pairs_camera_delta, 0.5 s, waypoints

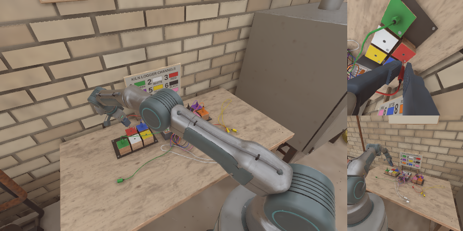R -273 42 938, 23 49 84, -79 -41 45, 10. Base. Camera 760, -3 -77 -64

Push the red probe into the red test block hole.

position x=+2 y=+8 z=+5 rotation rx=-0.4 ry=-0.1 rz=+0.2 grip=-10
